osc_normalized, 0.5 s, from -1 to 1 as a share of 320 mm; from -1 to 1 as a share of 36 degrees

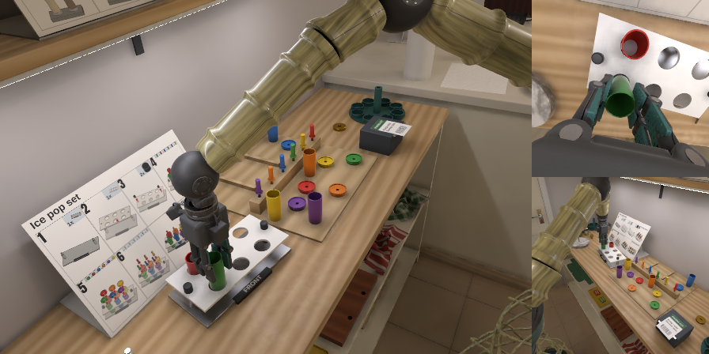R 828 188 979, 1 0 -100, -40 -91 -1, 35. Base. Camera 493 711 1616, 29 -76 -58, -95 -30 -8

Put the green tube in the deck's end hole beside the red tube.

[-0.001, -0.001, -0.042, 0.000, 0.000, 0.000, 1.00, 0.000, 0.000, 0.000]
